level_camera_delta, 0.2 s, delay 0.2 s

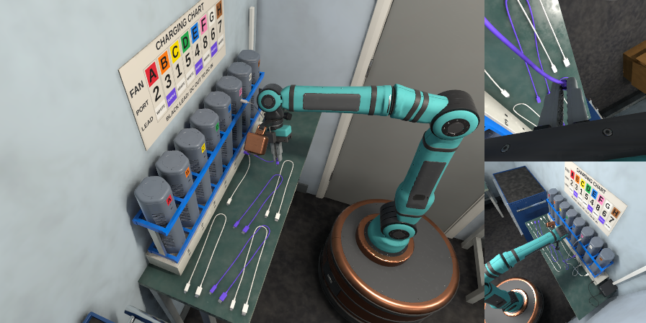R 129 842 756, 15 91 -39, 86 -32 -40, 7. Camera 1833, 0 75 66, 100 0 0

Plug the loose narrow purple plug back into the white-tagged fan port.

R530441546486546476493
